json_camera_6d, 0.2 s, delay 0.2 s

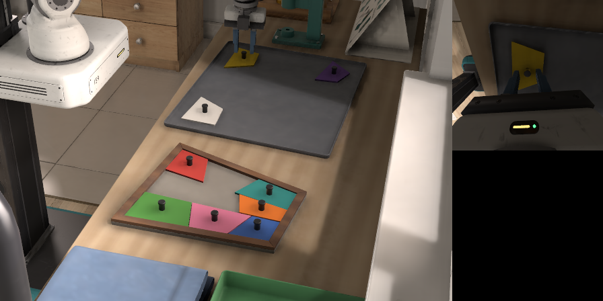R 52 -293 2120, -1 83 56, 99 10 -13, 34. Base. Camera 984, 1 -83 -56
{"arm": {"position": [0.052, -0.293, 2.120], "rotation": [0.160, -0.555, 0.816, 0.987, 0.099, -0.126], "gripper": 0.034}, "base": [0.000, 0.000, 0.000]}

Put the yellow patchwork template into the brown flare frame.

{"arm": {"position": [0.052, -0.281, 2.127], "rotation": [0.161, -0.556, 0.815, 0.987, 0.099, -0.127], "gripper": 0.028}, "base": [0.000, 0.000, 0.000]}
